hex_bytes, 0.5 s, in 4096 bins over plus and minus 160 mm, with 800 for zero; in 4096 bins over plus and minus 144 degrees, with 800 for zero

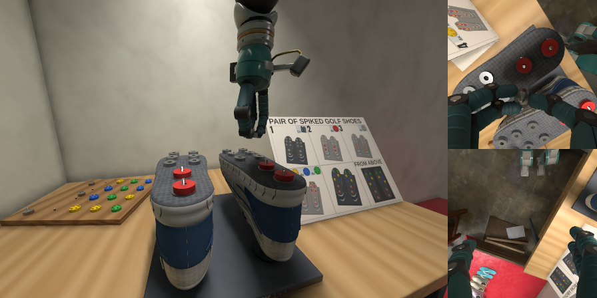R 325 -90 12, 0 100 0, -69 0 72, 126, tips 0 -75 146, 12 74 147, -12 74 147. L 50 34 276, -1 100 0, -42 0 -91, 9, tips 0 15 129, 12 -14 130, -12 -8 130. Base. Head 46 11. Camera 256, 0 19 98, 100 0 0

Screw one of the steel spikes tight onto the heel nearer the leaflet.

8008008008008008000008008008008008008008008008009548138718047FC79BFFF800800800800800800800800800800800800800800
